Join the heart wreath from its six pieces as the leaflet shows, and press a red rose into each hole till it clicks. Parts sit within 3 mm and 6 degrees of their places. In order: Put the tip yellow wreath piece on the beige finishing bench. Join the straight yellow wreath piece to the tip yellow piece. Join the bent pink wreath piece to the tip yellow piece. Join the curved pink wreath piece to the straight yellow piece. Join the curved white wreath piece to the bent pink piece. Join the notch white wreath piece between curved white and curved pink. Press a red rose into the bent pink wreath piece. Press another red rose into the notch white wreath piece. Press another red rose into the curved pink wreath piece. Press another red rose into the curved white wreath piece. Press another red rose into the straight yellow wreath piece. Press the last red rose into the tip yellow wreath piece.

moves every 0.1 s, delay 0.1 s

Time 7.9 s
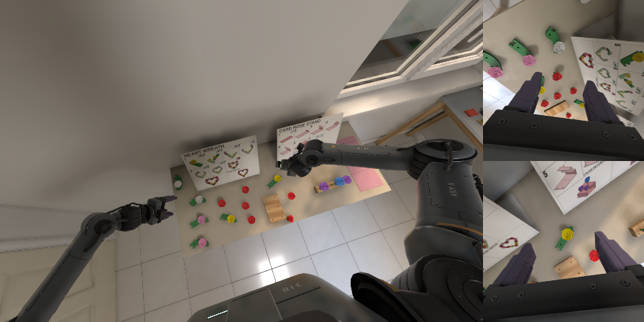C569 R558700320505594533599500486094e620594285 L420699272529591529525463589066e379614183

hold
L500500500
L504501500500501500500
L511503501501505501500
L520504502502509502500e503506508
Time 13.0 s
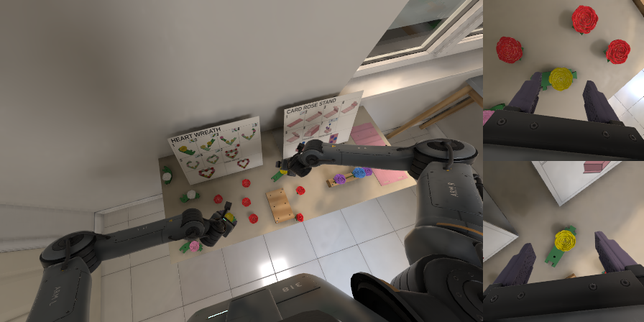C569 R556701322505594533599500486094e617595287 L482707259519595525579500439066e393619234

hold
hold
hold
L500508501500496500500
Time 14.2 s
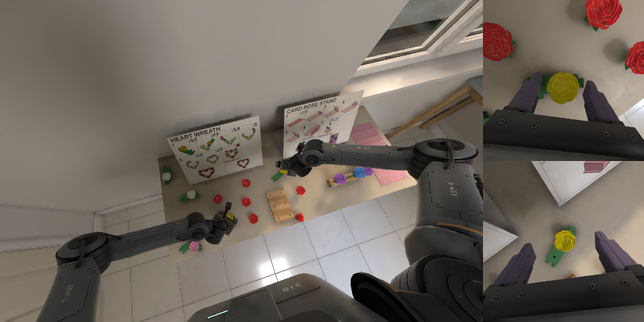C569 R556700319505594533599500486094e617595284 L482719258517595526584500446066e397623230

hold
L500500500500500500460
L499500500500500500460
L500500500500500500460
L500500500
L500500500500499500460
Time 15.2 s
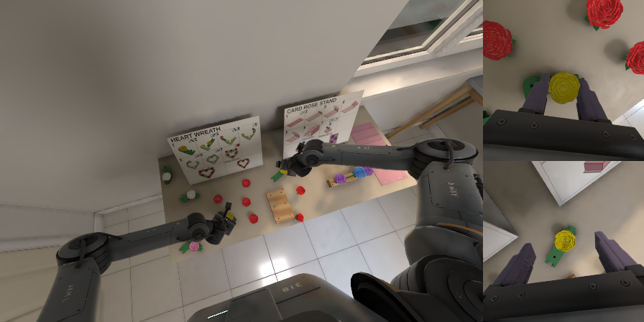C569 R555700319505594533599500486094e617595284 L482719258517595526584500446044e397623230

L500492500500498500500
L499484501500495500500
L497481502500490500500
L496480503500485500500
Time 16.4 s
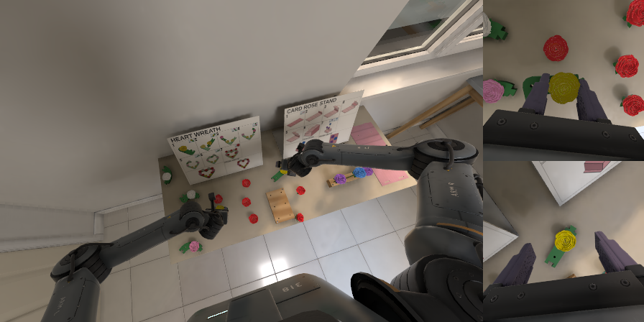C569 R556700319505594533599500486094e617595284 L471705267501595532600500498044e395626223

L482500513500483500500
L483500513500483500500
L482500514500483501500
L483500514500483501500
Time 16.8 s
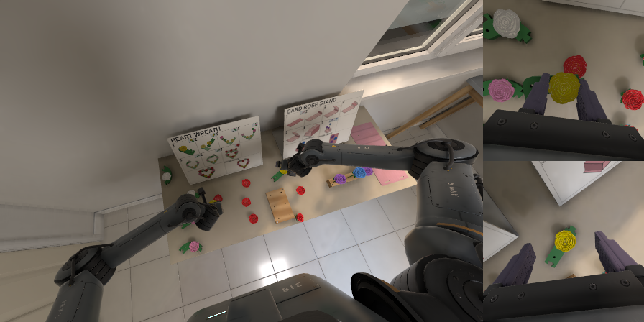C569 R555700319505594533599500486094e617595284 L462705273493595531597499524044e397629221

L483501513500483500500
L482500513500484500500
L482500513500484500500
L485500512500485500500
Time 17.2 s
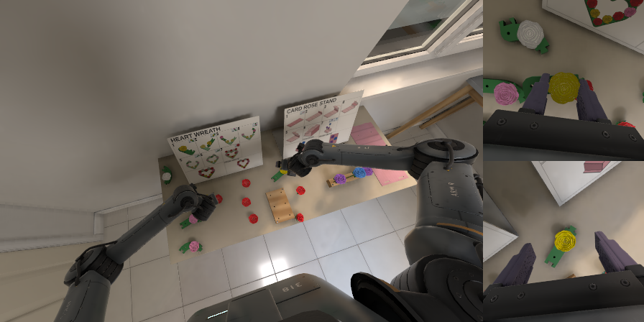C569 R555700319505594533599500486094e617595284 L455705279485595528587500548044e400631221

L491500508500491500500
L495500504500496501500
L497500502
hold
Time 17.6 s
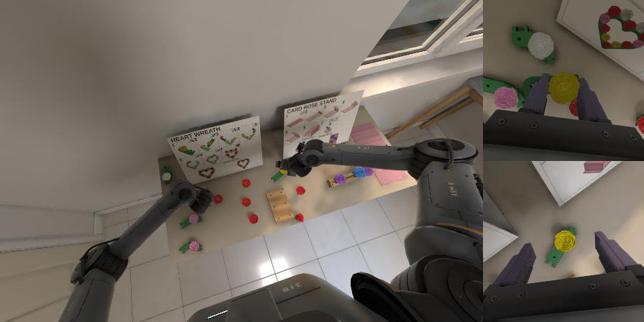C569 R555700319505594533599500486094e617595284 L450705283481595525579500561044e402632222

hold
hold
L500509500
L500518500
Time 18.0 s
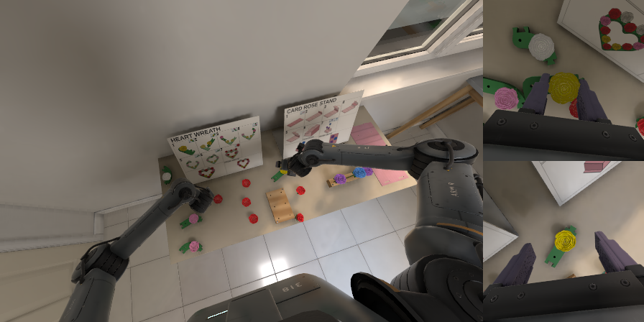C569 R555700319505594533599500486094e617595284 L450706283481595525579500561044e402632222

L500523499
L500524499
L499519499
L500513499
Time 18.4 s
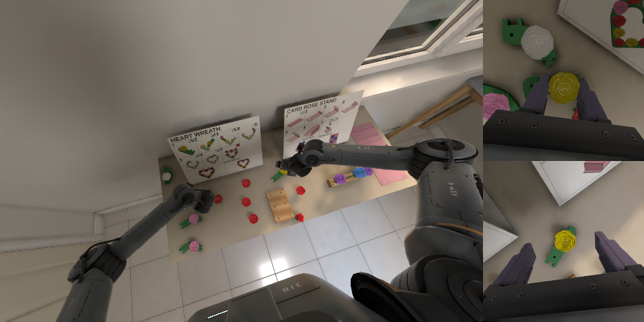C569 R556700319505594533599500485094e617595284 L450716283480595525579501562044e401631222

L500508500
L500505500
hold
hold
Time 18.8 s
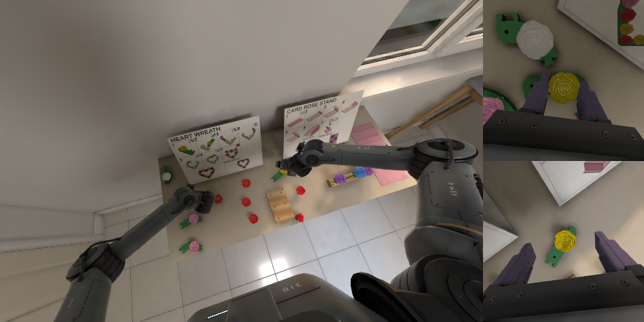C569 R555700319505594533599500486094e617595284 L450719283480595525579500561044e400631222

L500501500500500500522
hold
hold
hold
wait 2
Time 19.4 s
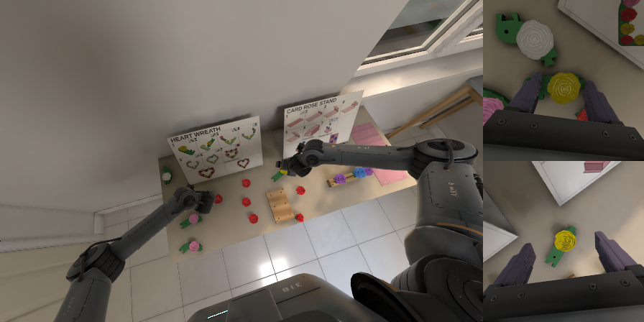C569 R555700319505594533599500486094e617595284 L450719283480595525579500561066e400631222

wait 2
R500511500501500500472 L500489500500501500500
R499522501 L499477499500502500500
R499528500501499499500 L492467495500503500500
R499528500 L485462490499505500500
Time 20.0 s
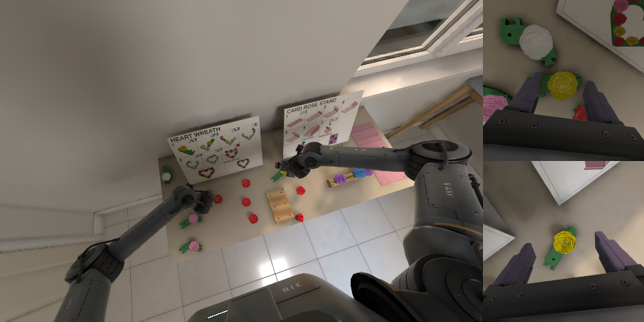C569 R555705319505594534599500486094e615597284 L450714282481595525580500560066e400631222

R499526499 L474469482499506500500
R500522499 L465481475499506500500
R499515499 L459492471499506500500
R499508500 L457498470499507500500
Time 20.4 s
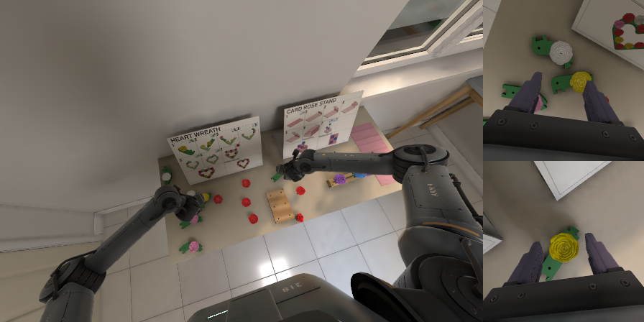C569 R555717319506594535599499486066e611603284 L439701275484595526585500553066e389626213

L457500470500507500500
L458500470500506499500
L458500470500506499500
R500500500 L458500471500507500500
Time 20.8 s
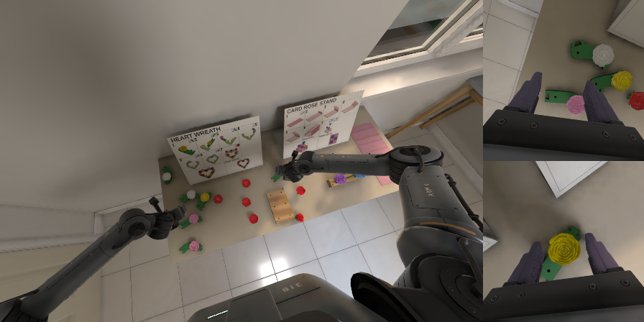C569 R555719319505594535599499486066e611604284 L420700262486595527590500545066e373610195

L460500471500507500500
L463500474500506499500
L470500479500504499500
L478500485500503500500
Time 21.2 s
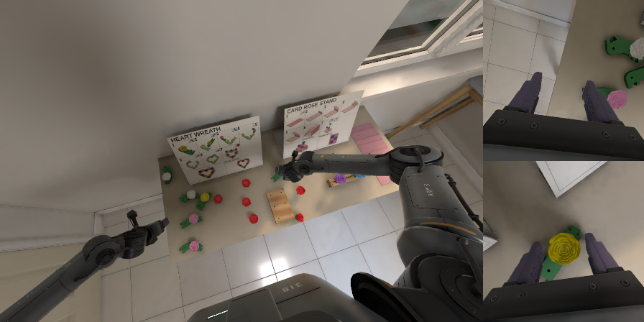C569 R555719319505594535599499486066e611604284 L402700249490595528594500535066e365593180

L488501491
L494501496
L498500499
hold
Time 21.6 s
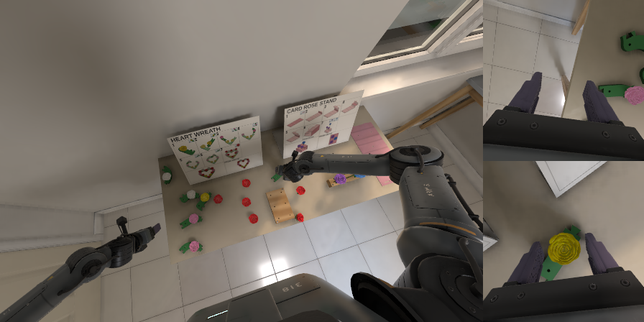C569 R555719319505594535599499486066e611604284 L395700245490595528595500533066e364587176

hold
R500500500500500500460
R500500500500500500460 L500500500
R500500500500500500460
hold
R500500500500500500460
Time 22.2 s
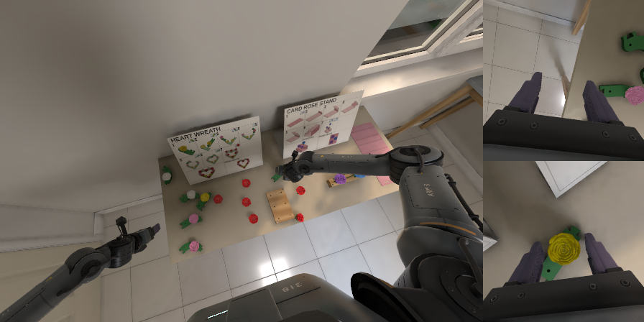C569 R555719319505594535599499486057e611604284 L395700245490595528594500533066e364587176

R500500500500500500460
R500498500500500500490
R500489500500498500490
R498478499500494500490
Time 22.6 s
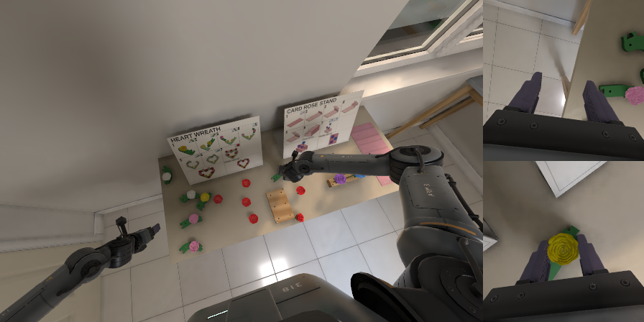C569 R555719319505594535599499486043e611604284 L395700245490595528594500533066e364587176

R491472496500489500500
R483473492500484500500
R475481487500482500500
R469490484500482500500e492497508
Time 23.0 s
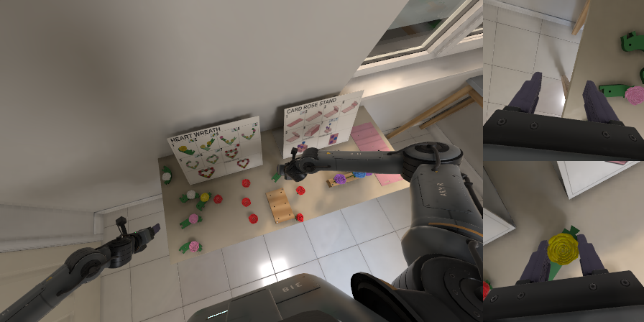C569 R551708317500594535600499503043e615598284 L395700245490595528594500533066e364587176

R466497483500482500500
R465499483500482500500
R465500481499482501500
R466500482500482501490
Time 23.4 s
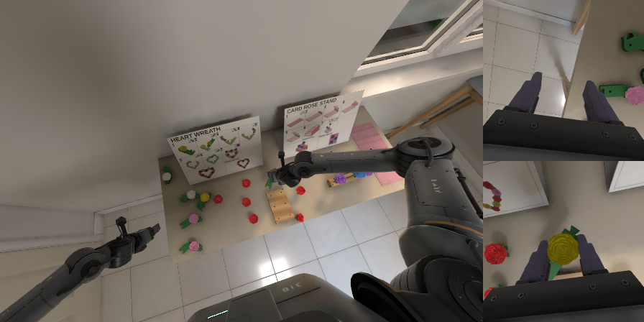C569 R537705310490594534595499531038e610598287 L395700245490595528594500533066e364587176

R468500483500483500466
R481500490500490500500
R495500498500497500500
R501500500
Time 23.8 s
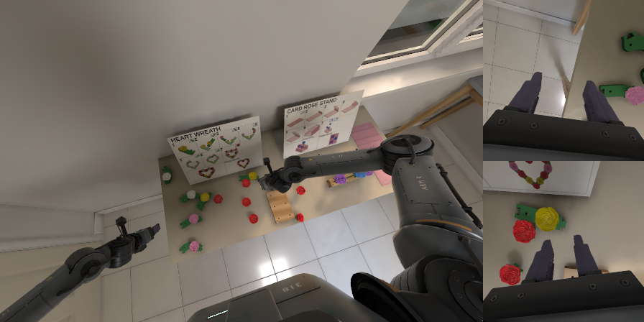C569 R524705303482594530586500551028e604601290 L395700245490595528594500533066e364587176

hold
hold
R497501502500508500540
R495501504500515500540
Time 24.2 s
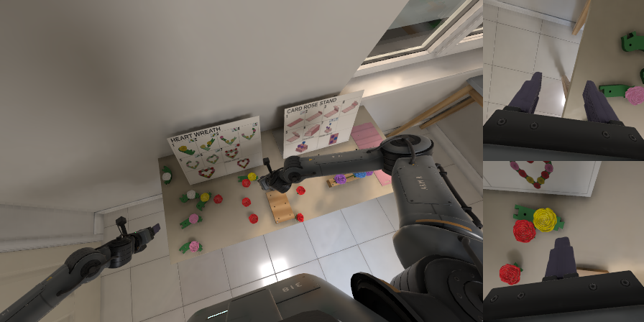C569 R524705303482594530586500552000e604601290 L395700245490595528594500533066e364587176

R494501503500518500540
R495502503500518500540
R495502504500518500540
R494501504500518500537
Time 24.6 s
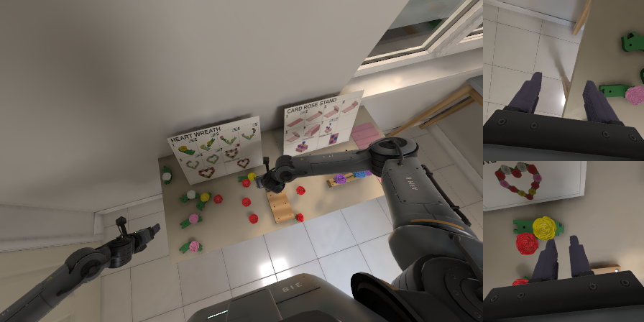C569 R522706305490594534596500528029e598606291 L395700245490595528594500533066e364587176

R494501504500518500500
R495501504501518499500
R495501503501518499500
R494501503500517500500
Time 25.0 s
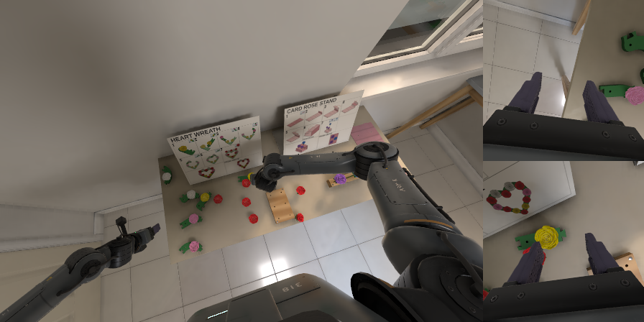C569 R519706307500593535600500501066e590612290 L395700245490595528594500533066e364587176

R494502503500517500500
R494502503500518500500
R494502502500518500500e476508500
R494501502500518500500e474502503
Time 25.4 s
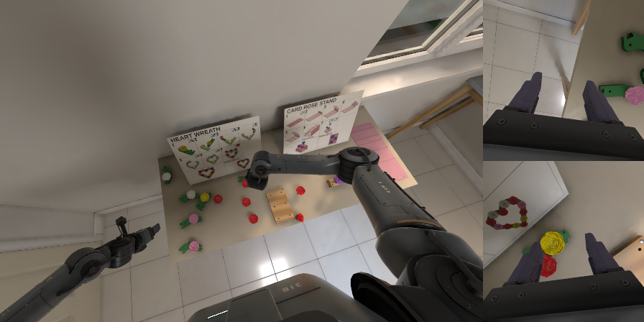C569 R516707308509594534596500473066e581618289 L395700245490595528594500533066e364587176

R494500503500518499500e474498505
R494501503500518499500e474497505
R494502503500518500500e476496505
R495501502500517500500e477492507
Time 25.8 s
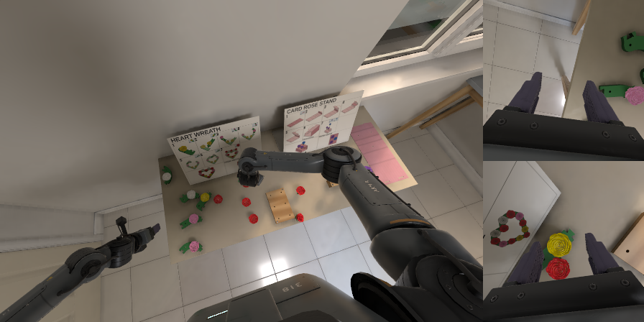C569 R514708309519594530585500448066e570618291 L395700245490595528594500533066e364587176

R496500502500512500500e481491506
R496500502501507500500e488494504
hold
hold
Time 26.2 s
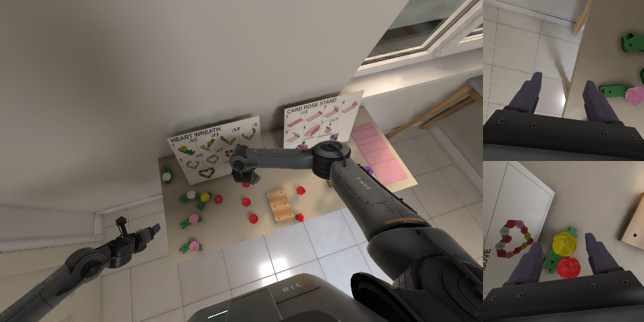C569 R512708310524593527574500432066e562615293 L395700245490595528594500533066e364587176

R500500500
hold
R500502500
R500510500e496499500
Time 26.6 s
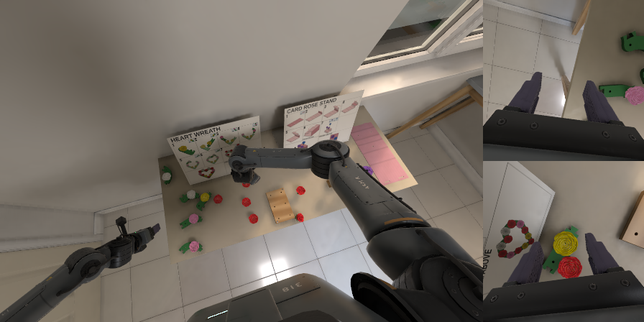C569 R512708310524593527573501432066e562614294 L395700245490595528594500533066e364587176

R500518501499500499500e493498501
R500521501e493502498
R500520500e496505496
R500514499
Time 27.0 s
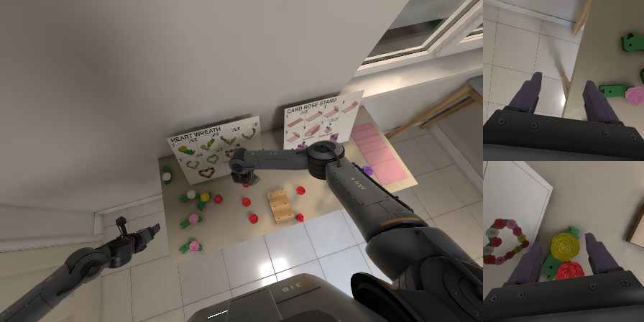C569 R512716310525593526573499432066e559615293 L395700245490595528594500533066e364587176

R500508499
hold
hold
hold
R500500501500500501460
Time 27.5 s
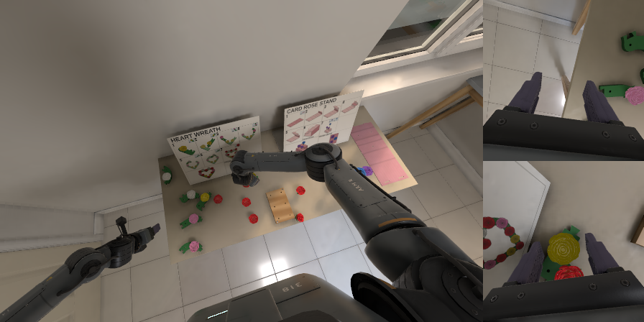C569 R512719310525593526573499432066e558616292 L395700245490595528594500533066e364587176

R500500501500500501460
R500500500500500500460
R499500500500500500460
R499500500500500500460
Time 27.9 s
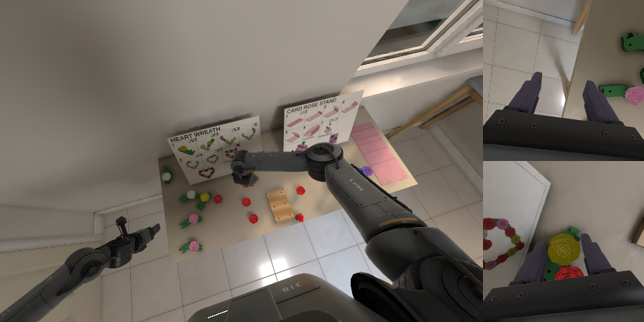C569 R512719310524593526573500432047e559616292 L395700245490595528594500533066e364587176

R500500500500500500490
R501499502500500500490
R503498507500500500490
R504498510
